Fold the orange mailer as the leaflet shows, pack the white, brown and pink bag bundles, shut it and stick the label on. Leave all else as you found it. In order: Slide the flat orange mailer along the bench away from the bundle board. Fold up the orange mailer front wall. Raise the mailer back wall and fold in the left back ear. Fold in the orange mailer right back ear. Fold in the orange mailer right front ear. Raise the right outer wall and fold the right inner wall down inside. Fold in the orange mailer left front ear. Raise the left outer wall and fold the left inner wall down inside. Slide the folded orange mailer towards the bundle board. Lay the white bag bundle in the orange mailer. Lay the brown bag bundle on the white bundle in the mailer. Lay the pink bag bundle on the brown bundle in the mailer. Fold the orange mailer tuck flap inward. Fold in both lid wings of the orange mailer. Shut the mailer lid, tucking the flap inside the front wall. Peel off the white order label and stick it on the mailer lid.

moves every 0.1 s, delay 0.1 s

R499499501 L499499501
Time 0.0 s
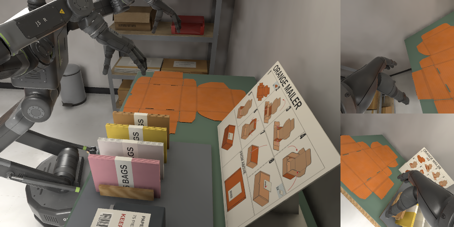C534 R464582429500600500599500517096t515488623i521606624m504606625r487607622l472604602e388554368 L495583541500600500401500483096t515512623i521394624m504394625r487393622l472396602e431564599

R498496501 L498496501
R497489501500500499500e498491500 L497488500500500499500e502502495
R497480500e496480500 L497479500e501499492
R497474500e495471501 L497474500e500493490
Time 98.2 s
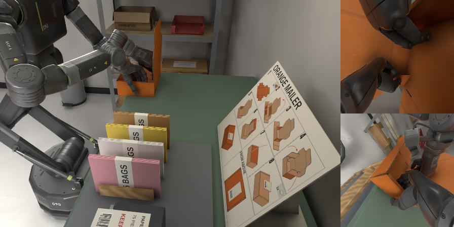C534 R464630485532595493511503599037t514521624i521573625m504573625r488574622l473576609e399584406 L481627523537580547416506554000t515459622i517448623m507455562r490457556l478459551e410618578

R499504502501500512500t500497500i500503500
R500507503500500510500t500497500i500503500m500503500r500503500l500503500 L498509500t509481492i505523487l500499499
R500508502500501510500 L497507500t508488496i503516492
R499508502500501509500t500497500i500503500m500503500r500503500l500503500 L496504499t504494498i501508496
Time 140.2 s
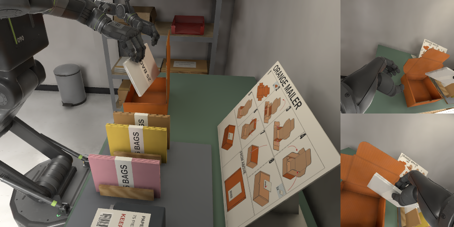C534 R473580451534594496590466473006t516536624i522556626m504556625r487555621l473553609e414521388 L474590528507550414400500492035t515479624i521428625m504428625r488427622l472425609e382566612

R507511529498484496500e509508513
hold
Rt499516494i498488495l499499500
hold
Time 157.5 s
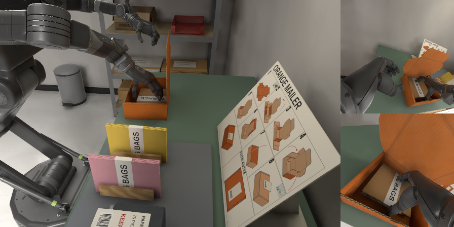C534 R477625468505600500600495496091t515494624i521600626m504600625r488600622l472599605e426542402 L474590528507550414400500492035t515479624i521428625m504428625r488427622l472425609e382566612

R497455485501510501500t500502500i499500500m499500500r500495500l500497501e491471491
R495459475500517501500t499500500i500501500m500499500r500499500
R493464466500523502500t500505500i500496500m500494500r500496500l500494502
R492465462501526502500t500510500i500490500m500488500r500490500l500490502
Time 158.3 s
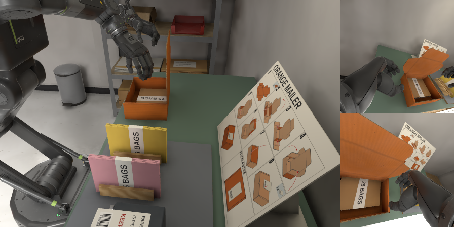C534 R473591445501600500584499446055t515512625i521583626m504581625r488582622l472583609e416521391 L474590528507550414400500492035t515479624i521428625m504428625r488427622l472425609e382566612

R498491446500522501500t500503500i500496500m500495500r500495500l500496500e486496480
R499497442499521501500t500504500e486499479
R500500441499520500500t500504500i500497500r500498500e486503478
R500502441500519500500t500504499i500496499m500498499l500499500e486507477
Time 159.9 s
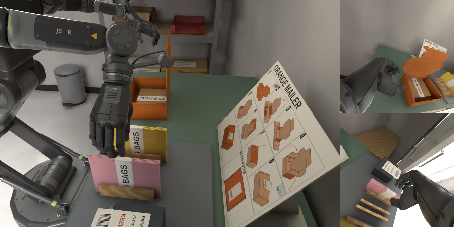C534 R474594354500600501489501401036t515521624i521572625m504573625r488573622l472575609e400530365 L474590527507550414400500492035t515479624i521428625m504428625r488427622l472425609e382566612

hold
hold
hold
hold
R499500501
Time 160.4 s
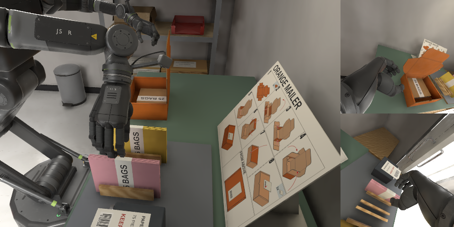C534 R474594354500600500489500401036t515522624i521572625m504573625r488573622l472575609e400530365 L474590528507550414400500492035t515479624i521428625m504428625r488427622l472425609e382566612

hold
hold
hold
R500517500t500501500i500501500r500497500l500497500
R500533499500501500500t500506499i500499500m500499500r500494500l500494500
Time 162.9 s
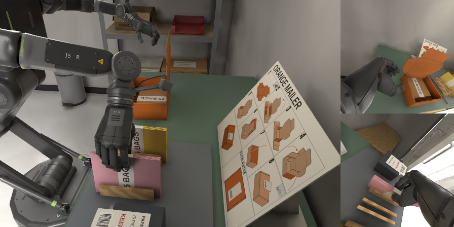C534 R474608354500600500488500401008t515533624i521556625m504557625r488557621l472554610e402538365 L474590528507550414400500492035t515479624i521428625m504428625r488427622l472425609e381566612

Ri499490497m500496499r500498499
Ri500489496
hold
R499500500
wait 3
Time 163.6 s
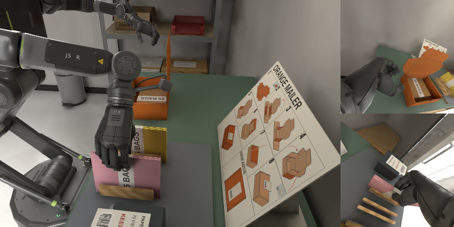C534 R474608355500600500488500401006t515535624i522555625m504556625r487556621l472554609e402538365 L474590528507550414400500492035t515479624i521428625m504428625r488427622l472425609e381566612

hold
R499487499
R499472499
R499456500
R498446501
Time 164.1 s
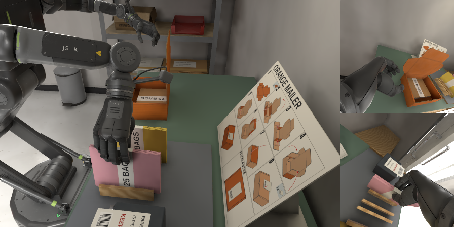C534 R474600354500600500488500401006t515535624i522555625m504556625r488556621l472554609e402536365 L474590527507550414400500492035t515479624i521428625m504428625r488427622l472425609e382566612

R499441501e494476503
R499443502500499500500e496476505
R497454512499495499500e493478503
R495467526498489498500
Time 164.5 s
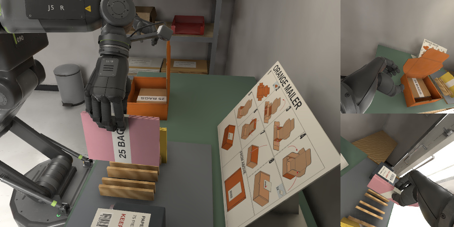C534 R474577355501600500489500401006t515535624i522555625m504556625r488556621l472554609e399526365 L474590528507550414400500492035t515479624i521428625m504428625r488427622l472425609e381566612

R492482543496482497500
R489494556495477495500
R488499562495474495500e491492497
R488500563495473495500e497491502
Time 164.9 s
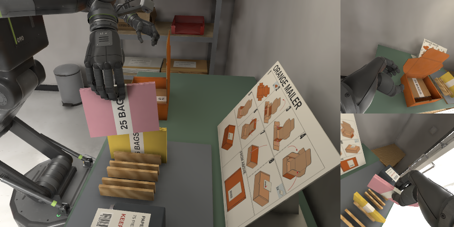C534 R471571375507600494518493402006t516535624i522555626m504556625r488556621l472554609e394521364 L474590528507550414400500492035t515479624i521428625m504428625r488427622l472425609e381566612

R489500563495473495500t501516494m501496498l499500500e502492506
R490501562495474495500e506494508
R493503562495474495500e511494512
R497506560496474496500e515495516
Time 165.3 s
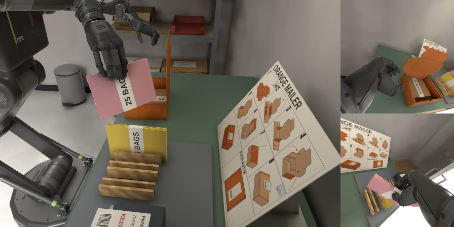C534 R467571403518598490554482418006t516535624i522555626m504556625r488556621l472554609e395518366 L474590528507550414400500492035t515479624i521428625m504428625r488427622l472425609e382566612

R502509560496474496500e519497520
R506511559495474495500e522500523
R510513559495474495500e524502526
R511514558496474495500t501515495l501499500e523504526
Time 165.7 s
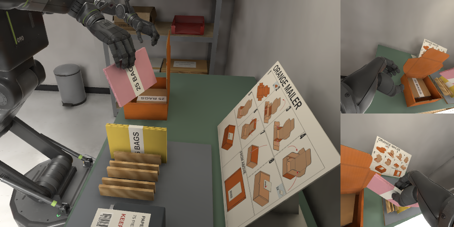C534 R469575430528596492580472447005t516535624i522556626m504556625r488556621l471554609e403516375 L474590528507550414400500492035t515479624i521428625m504428625r488427622l472425609e382566612

R512515558496474495500e523507527
R512514557495475495500e522508528
R512514557495474495500e520509529
R512513553496476495500e517509525
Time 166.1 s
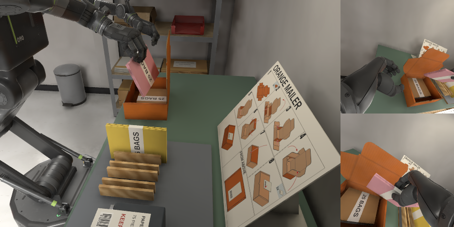C534 R474582456537593497592463483006t516535624i522556626m504556625r488556621l472554609e413518388 L474590528507550414400500492035t515479624i521428625m504428625r488427622l472425609e381566612

R507507532498485496500
hold
hold
R500499497
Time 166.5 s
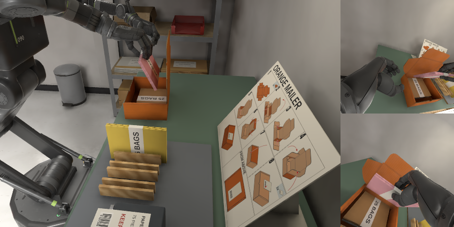C534 R477585468541591502591459502006t516535624i522556626m504556625r488555621l472554609e418521395 L474590528507550414400500492035t515479624i521428625m504428625r488427622l472425609e382566612

R501501499
R506513499499501500500
R511527498498502501500
R514533498497503501500e512520514
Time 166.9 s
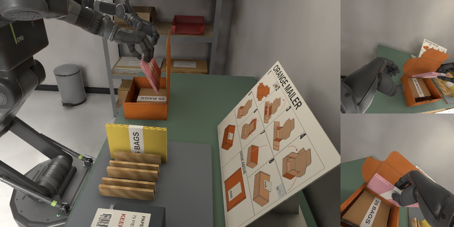C534 R478588468541591501591459501006t516535624i522556626m504556625r488555621l472554609e419523395 L474590528507550414400500492035t515479624i521428625m504428625r488427622l472425609e382566612

R513532499497503501500e511517517
R509524499
R505516498
R503511498500500499500
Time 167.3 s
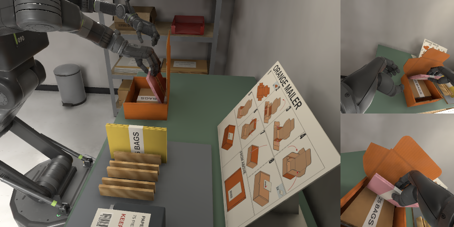C534 R484602468539592496592461499006t516535624i522556626m504556625r488555621l472554609e423531401 L474590528507550414400500492035t515479624i521428625m504428625r488427622l472425609e382566612

R503510499t500511496i498491497m500497498r500500501
R501507500t500504499i499497499m500499499r500500501
R498503500t500499500i501500500m500501500r500501500l500501500
Rt500499500i501501500m500501500l500502500
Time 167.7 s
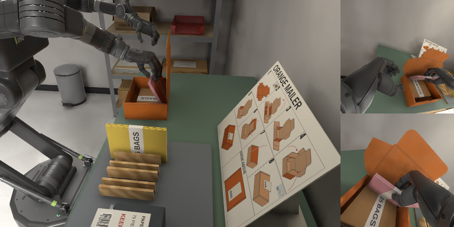C534 R485606468539592496592461499007t516534624i521556626m504556625r488556622l472553609e424535402 L474590528507550414400500492035t515479624i521428625m504428625r488427622l472425609e382566612

R497501500t500501500l500501500
R496502500500500501500t500501500i500501500m500501500r500501500l500501500
R496503500500500503500t500499499i500502499m500503500r500503500l500503500
R496503499501500503500t500492499i500512499m500509500r500509500l500511500
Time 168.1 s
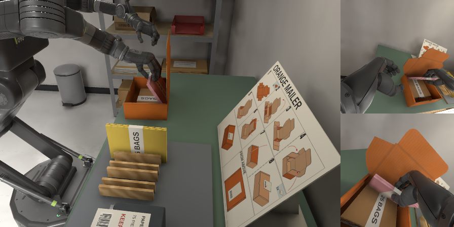C534 R484607468538592496592462500010t516532625i522558626m504558625r488557621l472555609e425535402 L474590528507550414400500492035t515479624i521428625m504428625r488427622l472425609e382566612

R496503499501501503500t500497499i499507499m500503500r500504500l500507500
R496504499501501504500t500494500i499507500m500506500r500507500l501508500e500498501
R496506499501500505500t499495500m500505500r500505500l500508500e500498501
R496506499501500506500t499488501i500507501m500510501r500511500l500511500
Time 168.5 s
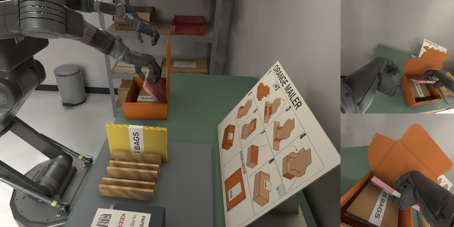C534 R483610468533594497594467498025t516526624i521567625m504565625r487565621l473565609e425536402 L474590528507550414400500492035t515479624i521428625m504428625r488427622l472425609e382566612

R496507499501501506500t499493501i500503501m500504501r500505501l500506500
R496508499501501506500t499490500i500507500m500507500r500508500l500508500
R495510499501500506500t500495500i500503500m500503500r500502500l500503500
R495510499501500506500t500491499i500507500m500508500r500507500l500507500
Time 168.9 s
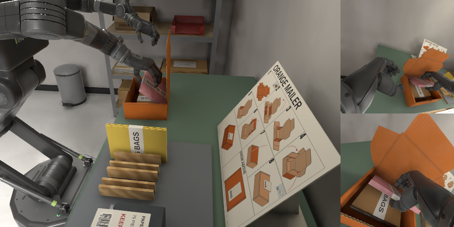C534 R481614468524597498597476497044t514514624i521573626m504573625r487574621l473576609e425536402 L474590528507550414400500492035t515479624i521428625m504428625r488427622l472425609e382566612

R495510499501501506500t500495499i500503500m500503500r500503500l500503500
R496510499501501506500t500492499i500508500m500508500r500508500l500506500
R496510500501500506500t501495500i500505500m500504500r500505500
R496511500501500506500t501491500i500509500m500509500r500509500l500509499e501503502
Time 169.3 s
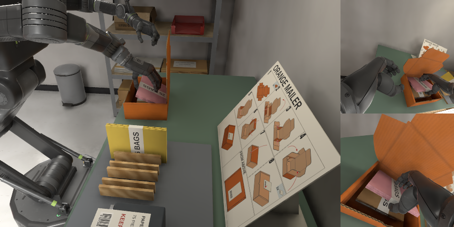C534 R479619468515599499599485496060t515505623i521581626m504581625r487581622l473583609e425539401 L474590528507550414400500492035t515479624i521428625m504428625r488427622l472425609e382566612

R496511499501500505500t501495500i500505500m500505500r500505500l500506500e501501503
R497510499500500505500t500492500i500508500m500509500r500508500l500505499e501503502
R497510499500500505500t500488499i500511500m500512500r500511500l500507497e501506501
Rt500489499i500511500m500513500r500513500l499511495e501504502
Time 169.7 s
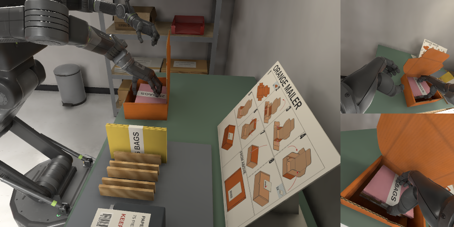C534 R477624468506600500600494496079t515496624i521590626m504590626r487590622l473590609e425540402 L474590528507550414400500492035t515479624i521428625m504428625r488427622l472425609e382566612

Rt500498501i500508500l500507497
Rt500504501
R499499499m500502500
Rt500503501
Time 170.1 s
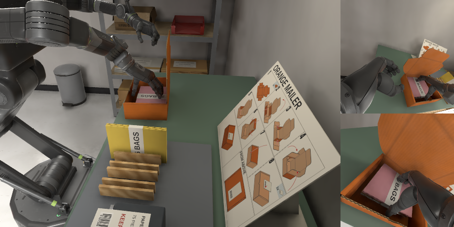C534 R477625468505600500600495496095t515491624i521601626m504600625r487601622l473599605e426541402 L474590528507550414400500492035t515479624i521428625m504428625r488427622l472425609e382566612

hold
Rm500500499
R499499498
hold
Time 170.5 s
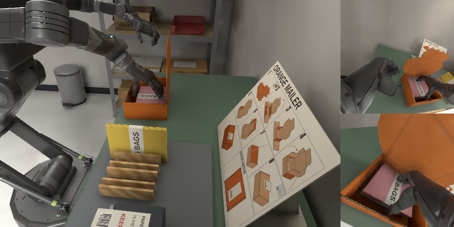C534 R477625468505600500600495496093t515493625i521600626m504601625r487601622l473599605e426541402 L474590528507550414400500492035t515479624i521428625m504428625r488427622l472425609e382566612

Rm500500501
R499499499m500500501
hold
R499488499t500504500i500499500m500496500r500496500l500499501
R499468499
R499452499500501499500t500503500i500498500m500495500r500495500e493470495 Le500500500
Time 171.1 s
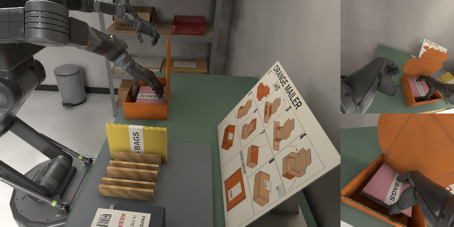C534 R477624468505600500600495496091t515494625i521600626m504600625r487600622l473599605e425540402 L474590528507550414400500492035t515479624i521428625m504428625r488427622l472425609e382566612

R499448499500500496500t500503499i500497499m500495500r500496500l500497501e492468497
R500447500500500492500t500504500i500492499m500495500r500495500l500496502e490469495
R501445499499500487500t500504500i500492499m500495500r500495500l500498501e489471494
R501443499499500483500t500505500i500496500m500495500r500495500l500494502e489474495
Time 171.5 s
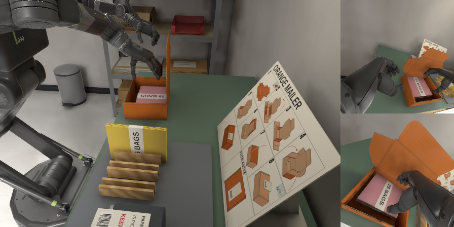C534 R477602468511599500599489496079t515499624i521594626m504593625r487594622l473595607e422527399 L474590528507550414400500492035t515479624i521428625m504428625r488427622l472425609e382566612

R501444499499500482500i500494500m500495500r500495500l500496501e488474496
R503446499499500482500t500508500i500494500m500495500r500495500l500493501e488475498
R506449499499500483500t500504500m500495500r500495500l500494501e490480499
R513457499500500486500t500504500i500495500m500495500r500495500l500493501e493487500
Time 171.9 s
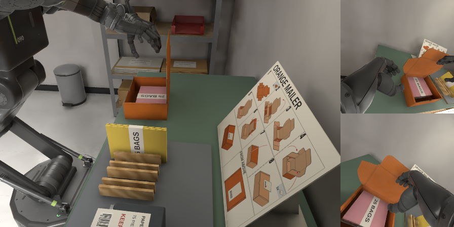C534 R480578468537593498593463496066t515505624i521586625m504587625r487587622l473589609e416516397 L474590528507550414400500492035t515479624i521428625m504428625r488427622l472425609e382566612

R522469498500500490500t500504500i500495500m500495500r500495500e497493503
R531480497500500494500i500495500m500495500r500495500l500496500e502500505
R536487497500500496500t500504500i500496500m500495500r500495500e505504507
R529493497t500504500
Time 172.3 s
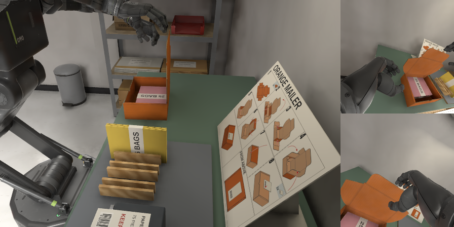C534 R489563467551586498586449496055t515511625i521580625m504581625r487581622l473582609e415512398 L474590528507550414400500492035t515479624i521428625m504428625r488427622l472425609e382566612

R514496498t500504500
R502498499500500499500i500498500
Rt500507499i500495499m500497499
Rt500501500i499500500m499500500
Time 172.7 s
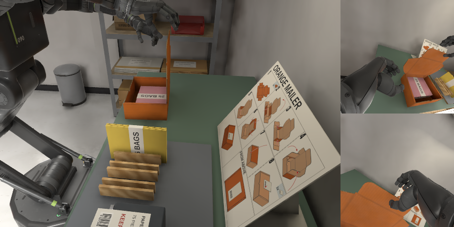C534 R498561467553585498585447496047t515515625i521577625m504578625r488578622l473580609e416514399 L474590528507550414400500492035t515479624i521428625m504428625r488427622l472425609e382566612

R499499499i500502500m500501500
R499500499t500501500i500499500m500498500r500497500l499498500
R500507499t500505500i500496500m500495500r500495500l499496500
R501514499t500507500i500493500m500493500r500493500l500493500
